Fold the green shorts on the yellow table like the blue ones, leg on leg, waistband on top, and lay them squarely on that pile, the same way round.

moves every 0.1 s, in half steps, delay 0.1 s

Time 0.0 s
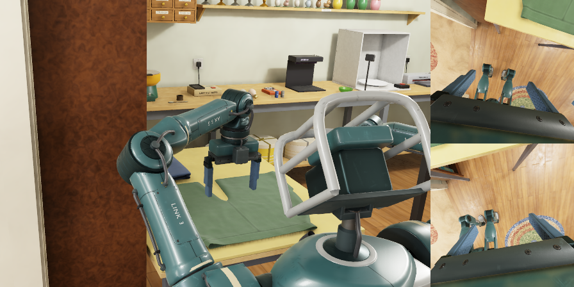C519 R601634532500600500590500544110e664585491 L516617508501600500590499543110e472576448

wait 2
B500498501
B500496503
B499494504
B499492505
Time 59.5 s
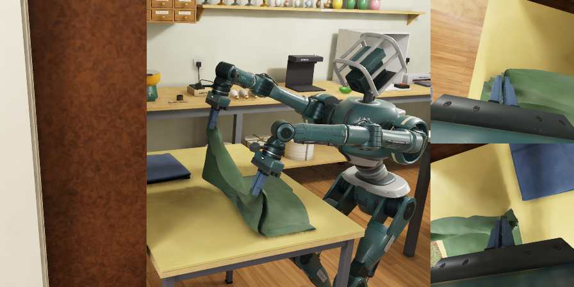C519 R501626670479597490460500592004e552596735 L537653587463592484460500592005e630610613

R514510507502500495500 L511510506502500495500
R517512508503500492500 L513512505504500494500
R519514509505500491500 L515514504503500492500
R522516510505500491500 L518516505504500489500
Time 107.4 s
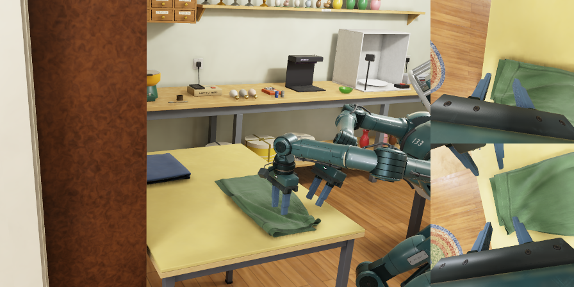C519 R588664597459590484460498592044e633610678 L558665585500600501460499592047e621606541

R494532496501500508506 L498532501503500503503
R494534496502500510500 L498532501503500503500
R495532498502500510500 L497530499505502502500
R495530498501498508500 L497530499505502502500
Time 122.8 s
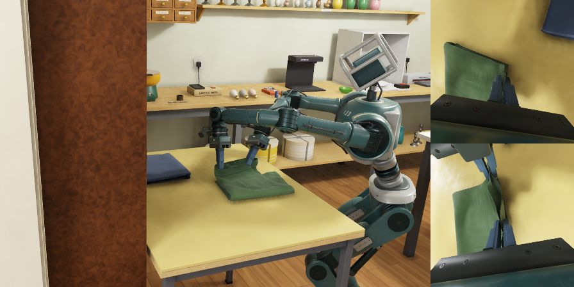C519 R540674703462580454462532587007e595624795 L513674691508595469462531587006e572614667

R495524513492500497500 L495524513489500496500
R496522511492502497500 L494524511490500498500
R497520508492500497500 L495520509492500497500
R496514506494500496500 L497514508495500498500
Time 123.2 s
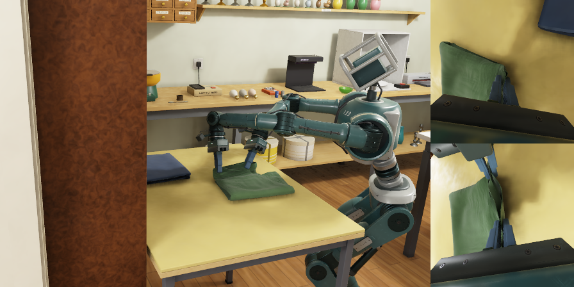C519 R539679705464579450464538585007e596628798 L512680693510592463463538585006e572620677

R498508505495500498500 L498508505496502500500
hold
L500502500500500500500
hold
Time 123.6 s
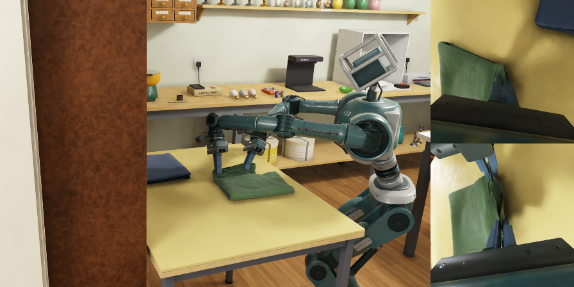C519 R539681706465577447464541584007e596631800 L511681694511591460464541584006e573624683

hold
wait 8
R500502500500500500506 L500500500500500500507
R501502502503500501508 L498500501502500499509
R499500503 L498500501503500501500
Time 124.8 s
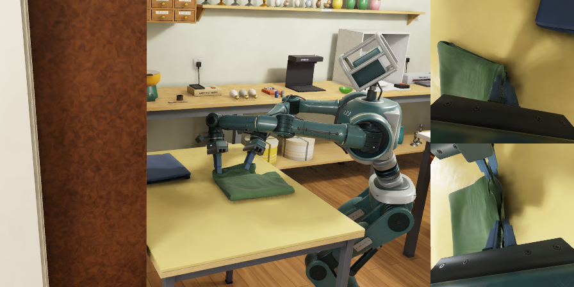C519 R539681706465577447464541584013e596631800 L511681694511591461464540584009e573624683

R499498503505500502504 L499500503505500502504
R499500503505500502500 L499500503505500502500
R499500503508500503505 L499500503508500503505
R498500505508500503500 L498500505508500503500
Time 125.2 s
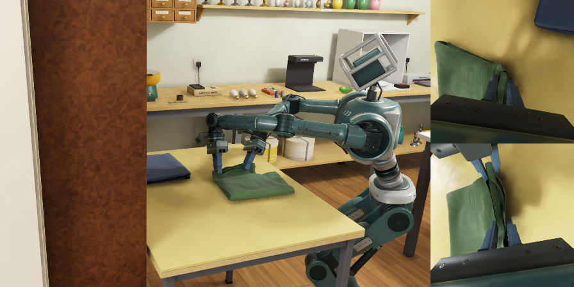C519 R539681706464579450463537585019e596630799 L511681695510593464463537585020e572623681

R496500506511500504507 L497500503511500504507
R497502508513500505500 L499502507511500506500
R496500511513500505503 L497502508514500507500
R496500511514500507500 L496500511516500506500
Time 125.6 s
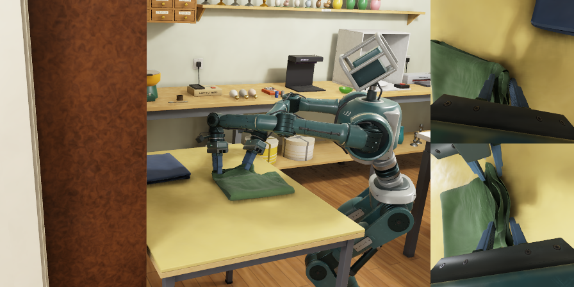C519 R538681708461581456462530588031e595627798 L511681696507595470462530588032e572620675

R495502513518500507500 L496502511518500507505
R496502511521500508500 L494502511521500508500
R494502511521500508505 L495502513521500508503
R494502516519500509500 L494504516521500508500
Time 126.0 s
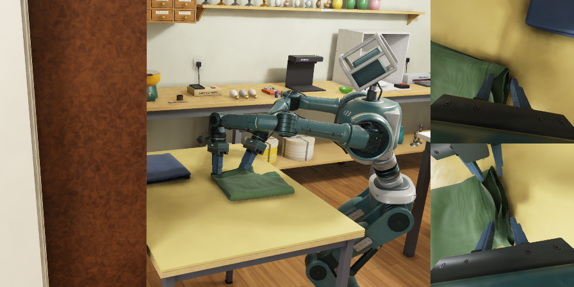C519 R537681710457584466461516591035e595624795 L510681698502599483461516591037e571618667

R493504518519500509500 L492504517519500509500
R494504516517500508500 L492504517517500508500
R492504517513500505500 L493504518513500505500
R493504518511500504500 L493504518511500504500
